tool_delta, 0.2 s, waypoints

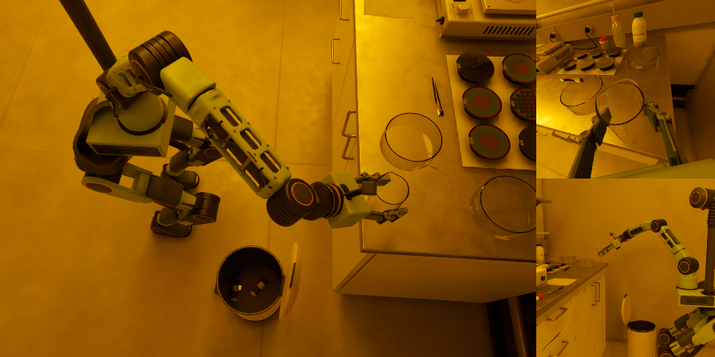R 242 790 303, 78 57 25, 33 -3 -94, 68. Camera 1772, -2 91 40, 100 3 0

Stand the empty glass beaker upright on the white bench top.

R510513532499501504481
